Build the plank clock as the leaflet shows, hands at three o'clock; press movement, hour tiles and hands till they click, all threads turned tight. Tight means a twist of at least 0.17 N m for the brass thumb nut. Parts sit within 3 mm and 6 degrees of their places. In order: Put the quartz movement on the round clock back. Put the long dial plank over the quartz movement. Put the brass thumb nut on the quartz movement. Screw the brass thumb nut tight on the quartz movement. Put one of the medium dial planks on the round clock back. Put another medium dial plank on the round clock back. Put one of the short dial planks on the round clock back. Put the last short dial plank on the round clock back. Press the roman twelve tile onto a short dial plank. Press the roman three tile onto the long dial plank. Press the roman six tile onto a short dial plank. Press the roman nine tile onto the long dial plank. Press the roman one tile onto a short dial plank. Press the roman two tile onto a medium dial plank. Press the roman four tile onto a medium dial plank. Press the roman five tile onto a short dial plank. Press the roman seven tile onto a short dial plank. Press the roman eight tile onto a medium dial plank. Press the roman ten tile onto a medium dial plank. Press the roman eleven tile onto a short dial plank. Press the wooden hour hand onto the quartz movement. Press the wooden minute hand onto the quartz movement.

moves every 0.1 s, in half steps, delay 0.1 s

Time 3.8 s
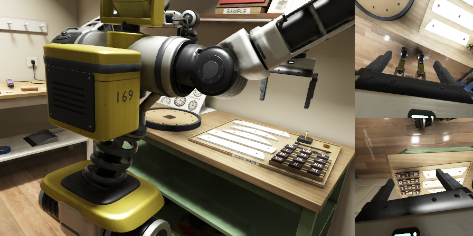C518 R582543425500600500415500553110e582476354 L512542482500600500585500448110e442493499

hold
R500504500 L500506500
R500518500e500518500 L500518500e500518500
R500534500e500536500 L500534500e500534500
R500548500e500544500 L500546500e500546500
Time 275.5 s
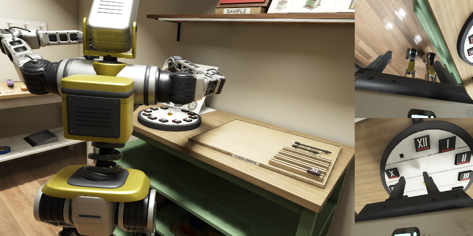C518 R506586565500600501573500432047e552546507 L413563525500600500600500500110e347519497

R568502414498498500500
R568502414
R568502414
R568502414
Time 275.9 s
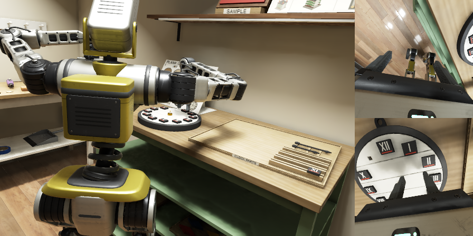C518 R520586547500600501574500433047e568547491 L413563525500600500600500500110e347519497

R570502414498498500500
R568502414
R568500414
R568500414
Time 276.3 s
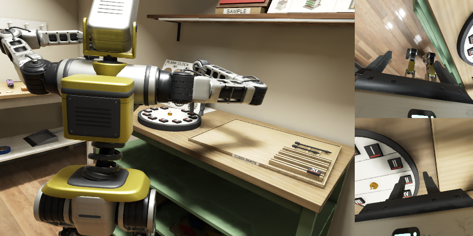C518 R537586526500600501575500433047e579544470 L413563525500600500600500500110e347519497

R568500414498498500500
R568500416
R568500416500498500500
R568500416e494478376
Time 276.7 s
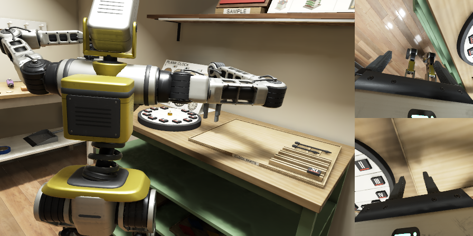C518 R552586508500600501575500434047e583539444 L413563525500600500600500500110e347519497

R568500414e481482382
R568500416e471482388
R568500416498498500500
R568500416
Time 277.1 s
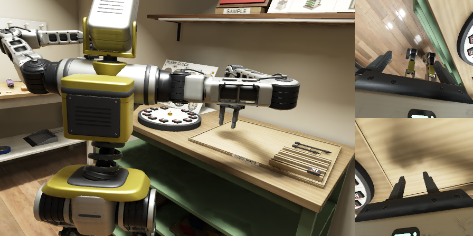C518 R566586490500600501576500435047e577535418 L413563525500600500600500500110e347519497

R568500416
R568500416498498500500
R568500416e451500429
R568500416e453506440
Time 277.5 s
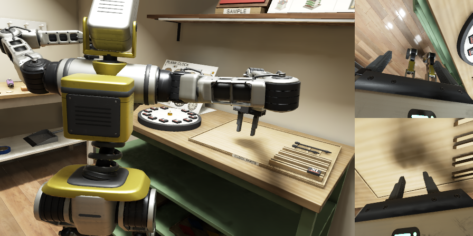C518 R579586474500600500577500436047e567533401 L413563525500600500600500500110e347519497

R568500416
R568498416500498500500
R568500416
R568500416e472506474
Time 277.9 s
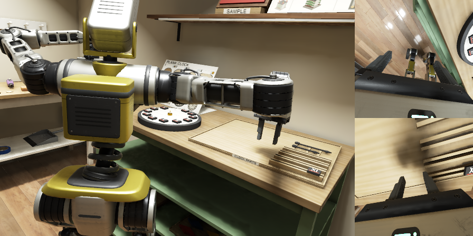C518 R593586456499600500577501436047e558533392 L413563525500600500600500500110e347519497

R568500416e478508479
R565500417498498498500e484504487
R563500419e493500495
R557500428e496500497
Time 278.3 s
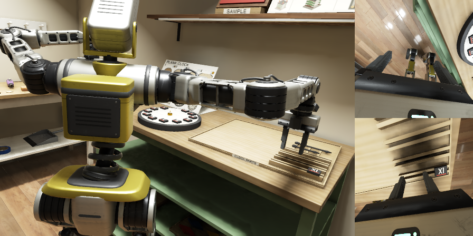C518 R610586435500600500578500437047e555534389 L413564525500600500600500500110e347519497

R547502440e505504503
R532506460
R518512479500498500500
R507512493
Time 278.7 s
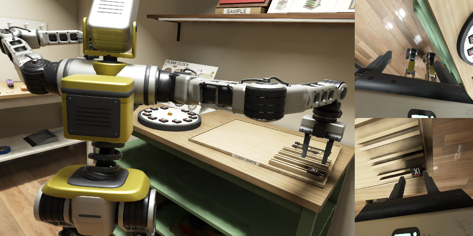C518 R617588426500600500578500437047e555535389 L413563525500600500600500500110e347519497

R502506498
hold
R500500500
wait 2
R500508500
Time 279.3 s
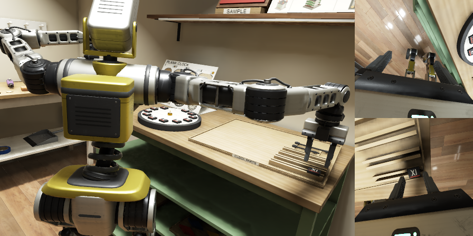C518 R617589426500600500578500438047e555536389 L413563525500600500600500500110e347519497

R500516500
R500526500
R500530500
R502526500
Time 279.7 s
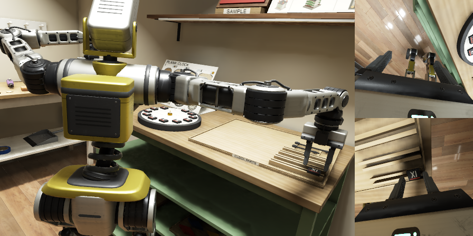C518 R617593426500600500578500438047e555537389 L413563525500600500600500500110e347519497

R502518500
R500508500
hold
hold
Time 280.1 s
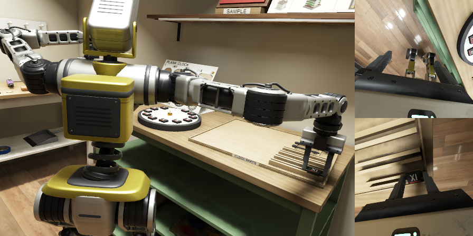C518 R617596426500600500578500438047e556538389 L413563525500600500600500500110e347519497

R500500500500500500460
R500500500500500500460
R500500500500500500465
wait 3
R500486500
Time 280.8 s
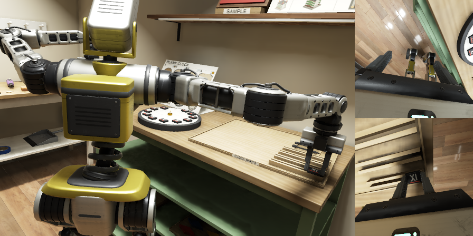C518 R617596426500600500578500438035e556538389 L413563525500600500600500500110e347519497

R500468502
R492442511e502482502
R480428527
R463444554500502500500
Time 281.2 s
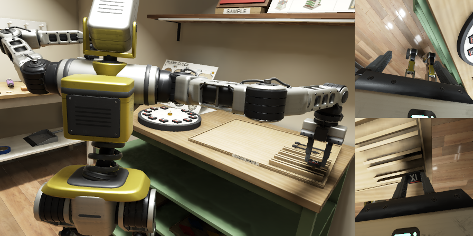C518 R616585428500600500578500438035e555534389 L413563525500600500600500500110e347519497

R446472579
R437492592e512498511
R435498593
R434500595
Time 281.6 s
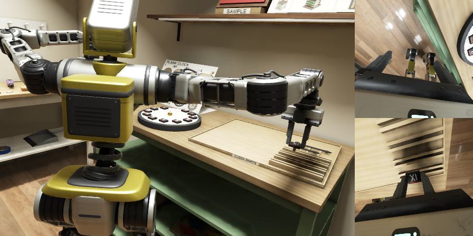C518 R603581447500600500578500437035e557532391 L413563525500600500600500500110e347519497

R434500595500502500500
R435502593e537498538
R435502593502502502500e542504545
R437500594e546502556
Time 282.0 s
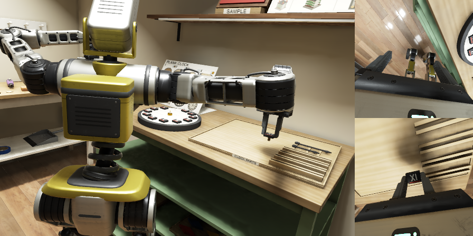C518 R589581467500600500577500436035e565531399 L413563525500600500600500500110e347519497

R437500594e548498567
R435500593500502500500e549502573
R435500593e549510583
R435500593e546516597
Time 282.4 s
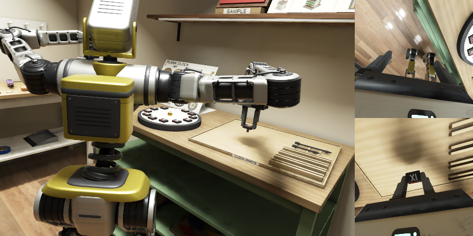C518 R573581489500600500576500435035e576532415 L413563525500600500600500500110e347519497

R435502593e541520604
R435502593502502500500e531522610
R437500594
R435500593
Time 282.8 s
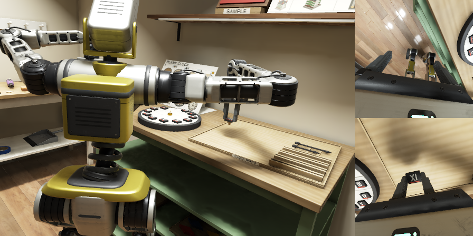C518 R559581509500600500576500435035e583537439 L413564525500600500600500500110e347519497

R434500595500502500500
R435500593e492534625
R437500594e479526616
R437500594502502500500
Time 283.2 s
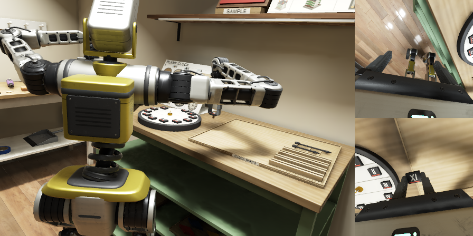C518 R547581527500600499575500434035e581544466 L413563525500600500600500500110e347519497

R435502593
R435500593
R435500593e445500595
R435500593e437486592
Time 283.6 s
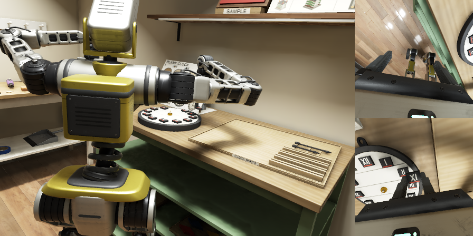C518 R533581547500600499574500433035e570547489 L413563525500600500600500500110e347519497

R435500593502502500500e433486583
R435500593
R437500594
R437500592
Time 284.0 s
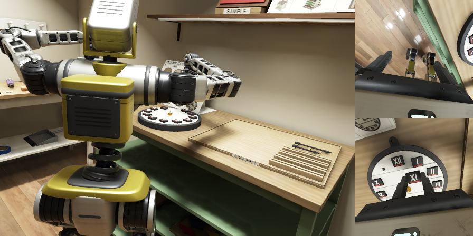C518 R518581567500600499574500432035e553544507 L413563525500600500600500500110e347519497

R442504588502502498500
R453516570
R468530549
R484532527
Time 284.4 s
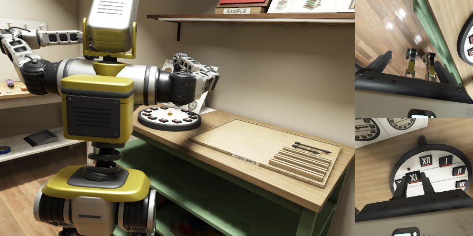C518 R508584582501600499573499432035e535542517 L413563525500600500600500500110e347519497

R496526511
R502514502
hold
hold
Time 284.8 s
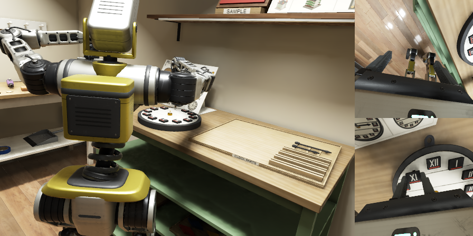C518 R507588583500600500573500432035e533544517 L413563525500600500600500500110e347519497

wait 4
R500510500
R500520500
R500528500
R500528500
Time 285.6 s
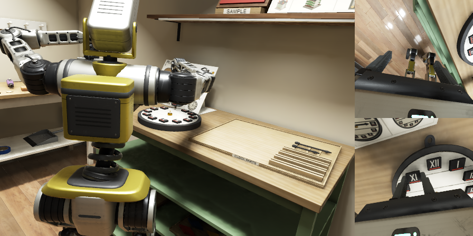C518 R507591583500600500573500432035e534546517 L413563525500600500600500500110e347519497

R500528500
R500528500
R500526500
R500532500
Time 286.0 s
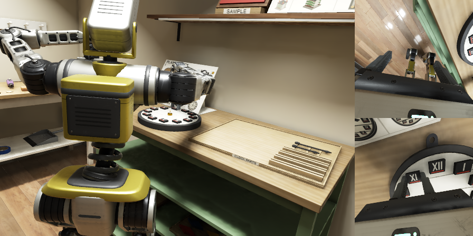C518 R507594583500600501573500432035e534547517 L413563524500600500600500500110e347519497

R500532500
hold
R500524500
R500516500
R500510500
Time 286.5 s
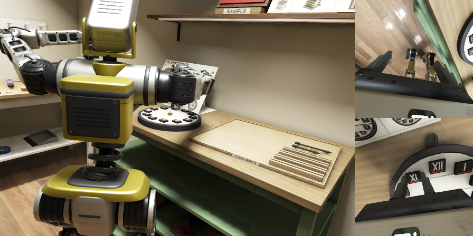C518 R507595583500600501573500432035e534547517 L413563524500600500600500500110e347519497

R500504500
hold
hold
R500500500
R500498500
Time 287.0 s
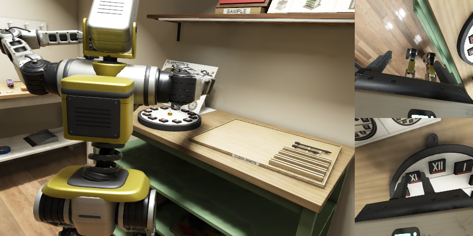C518 R507595583500600500573500432035e534547517 L413563525500600500600500500110e347519497

hold
hold
hold
R500496500500500500512
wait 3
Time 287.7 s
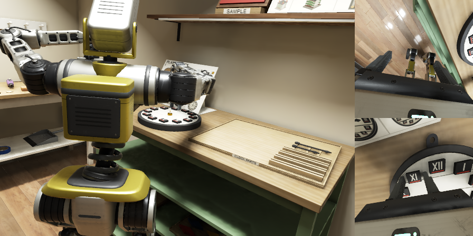C518 R507594583500600501573500432047e534547517 L413563525500600500600500500110e347519497

R500494500
R500482500
R513468488500496500489
R534462470500486500500
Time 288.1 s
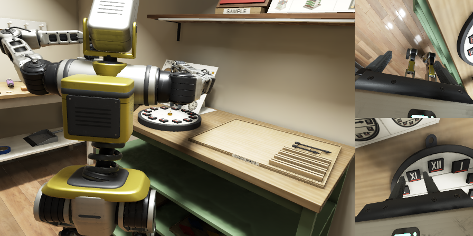C518 R508590582500600500574500433044e535545516 L413563525500600500600500500110e347519497

R560468453500478500500
R577484440498472502500
R585496433498468502500
R587500432500466500500
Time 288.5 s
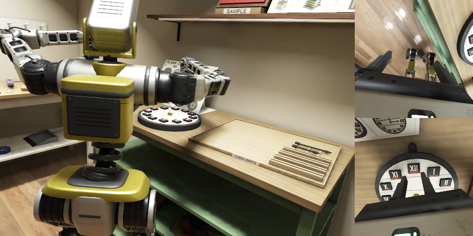C518 R523586571500600500586500448036e553545506 L413563525500600500600500500110e347519497

R587502430500466500500
R587502430498466500500
R587500432498466500500
R587500432498466500500
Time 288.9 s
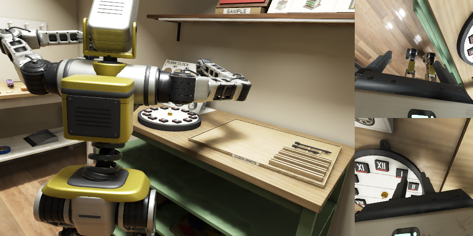C518 R542586556500600501596500472036e569546490 L413563525500600500600500500110e347519497

R587500430498466500500
R587500430500468500500
R587500432500468500500
R585500431498466500500
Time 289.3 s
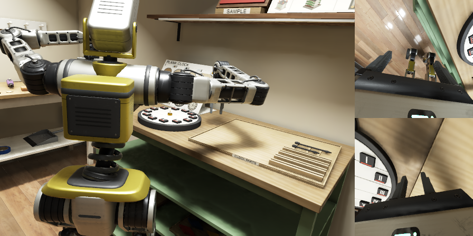C518 R561586541500600501600500496036e579544472 L413563525500600500600500500110e347519497

R585500431498466500500
R587500432500466500500
R587500432500466500500
R587500430498466500500
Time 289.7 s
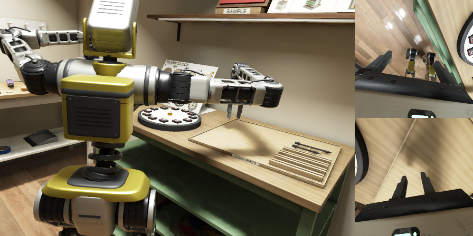C518 R579586526500600500598500521036e583541454 L413563525500600500600500500110e347519497

R587500432500466500500
R587500432500466500500
R587500430500466500500
R585500431500466500500
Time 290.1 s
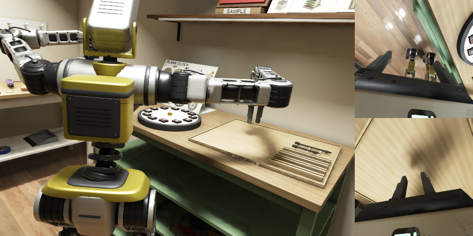C518 R598586511500600501589500545036e583538441 L413563525500600500600500500110e347519497

R585500429498466500500
R587500432498466500500e494498466
R587500434500468498500e495502473
R582500435500468498500
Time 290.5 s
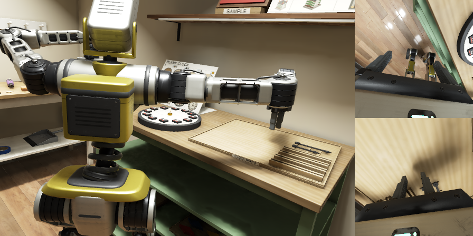C518 R619586494500600501574500568036e582537433 L413563525500600500600500500110e347519497

R573506441500470500500
R558516454498476500500
R536522470498486498500
R517522485500494498500
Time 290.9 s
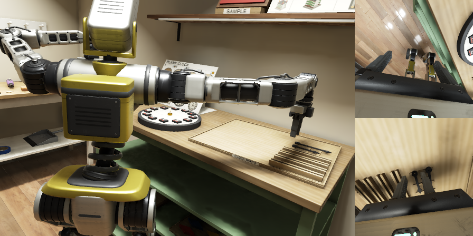C518 R630590486500600500563500578036e582536432 L413563525500600500600500500110e347519497

R505516495500498500500
hold
R500502502
R500500500
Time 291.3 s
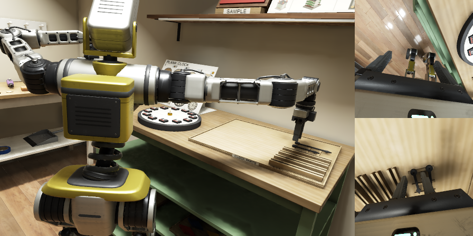C518 R630591485500600500563500578036e582536432 L413563525500600500600500500110e347519497

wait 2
R500510500
R500518500
R498528500
R498532500500498500500
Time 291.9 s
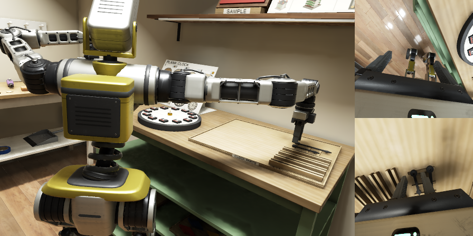C518 R630595485500600500563500578036e582536432 L413563525500600500600500500110e347519497

R500528500
R500518500
R500508500
hold
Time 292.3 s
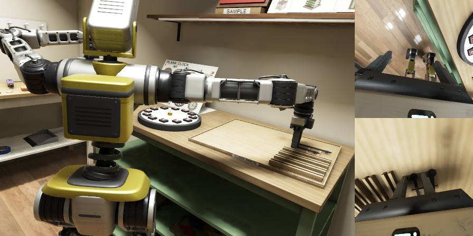C518 R630599485500600500562500579036e582537432 L413563525500600500600500500110e347519497

R500500500
R500500500500500500464
hold
hold
hold
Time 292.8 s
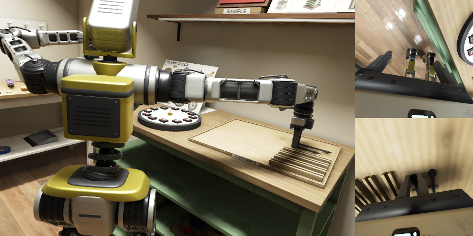C518 R630599485500600500562500579019e582537432 L413563525500600500600500500110e347519497

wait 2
R500486500
R498468502
R484446509
R464434519
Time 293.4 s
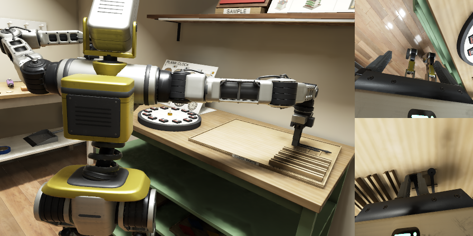C518 R629594486500600500562500578019e581536432 L413563525500600500600500500110e347519497

R436450534500502500500e498502489
R413478546
R402496554500502500500
R400500554
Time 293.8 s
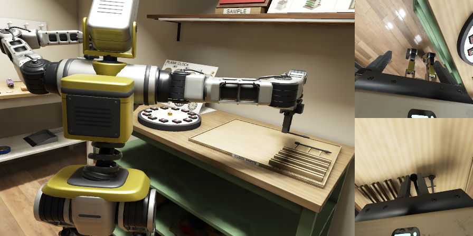C518 R614586494501600500563500578019e581536430 L413563525500600500600500500110e347519497

R400500554500502502500
R400500554
R399502556502502502500
R399500556
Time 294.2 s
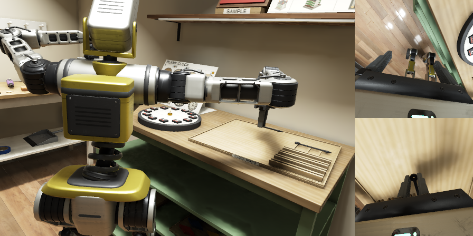C518 R590586507500600500564500577019e582536435 L413563525500600500600500500110e347519497

R400500554500502502500
R402500554
R402502554500502500500
R400500554
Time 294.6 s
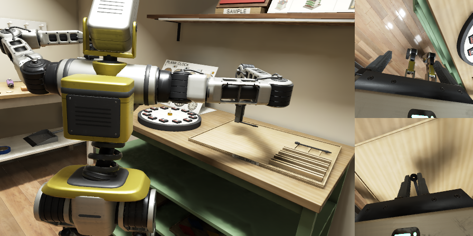C518 R571586517500600500565500576019e583540448 L413563525500600500600500500110e347519497

R400500552500502500500
R402500554
R402500554500502502500e483514588
R402500554
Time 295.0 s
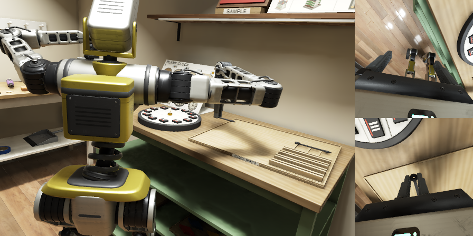C518 R550586528500600500566500575019e580544467 L413563525500600500600500500110e347519497

R402500554502502500500
R400502554
R400500554500502500500
R402500554500502500500
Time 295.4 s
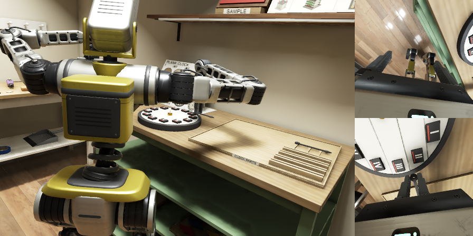C518 R528586540500600500567500574019e571546488 L413563525500600500600500500110e347519497

R404500552
R407500549502502500500
R420500541
R436500534
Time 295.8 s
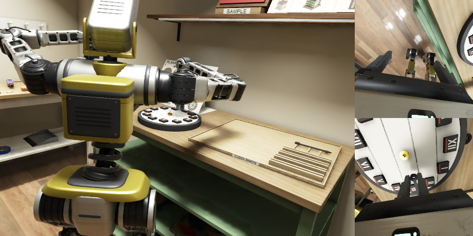C518 R508586550500600500568500573019e557547503 L413563525500600500600500500110e347519497

R461506523
R482512511
R493510503
hold
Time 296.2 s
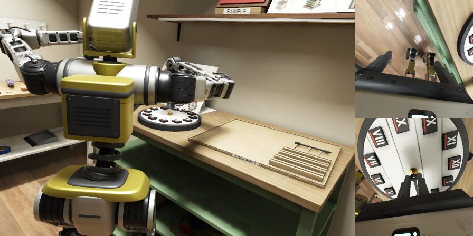C518 R501587555500600500568500573019e552548507 L413563525500600500600500500110e347519497

hold
hold
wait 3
R502508500500502500500
R502514500
